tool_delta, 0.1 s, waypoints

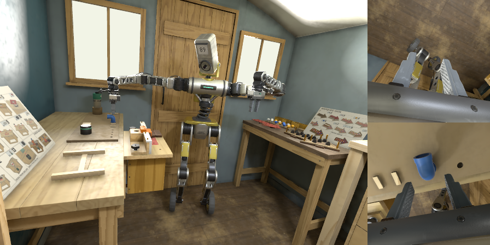R -467 281 1225, 0 100 0, -31 0 95, 52. L 462 159 1118, 0 100 -1, -86 -1 -52, 42. Base. Camera 1251, 2 25 97, 100 -10 0

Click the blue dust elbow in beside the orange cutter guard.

R503498509500500500500 L500499500501499500500 B500500500
